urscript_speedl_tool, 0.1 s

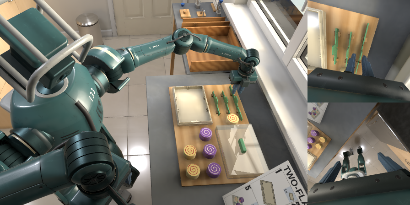R -93 525 159, 0 100 0, -52 0 -86, 110. L 401 858 778, -2 100 1, 100 2 4, 19. Base. Camera 947, 0 77 64, 100 0 0

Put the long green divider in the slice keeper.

speedl(in_tool([0.000, 0.000, 0.000, 0.00, 0.00, 0.00]), a=5) # right
rq_move(0) # right
speedl(in_tool([0.002, -0.002, 0.026, 0.00, 0.00, 0.00]), a=5) # left
rq_move(210) # left
set_base([0.000, 0.000, 0.00])
